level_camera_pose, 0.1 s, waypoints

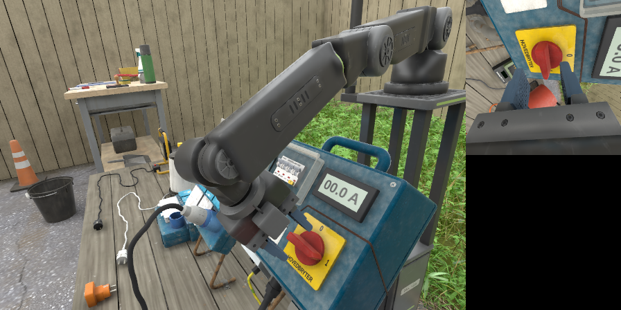R 65 254 325, 60 78 19, 70 -62 34, 46. Camera 654, -3 35 94, 100 7 0
R516564331560578519570438534046

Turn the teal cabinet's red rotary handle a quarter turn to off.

R520569332563574523567433532034
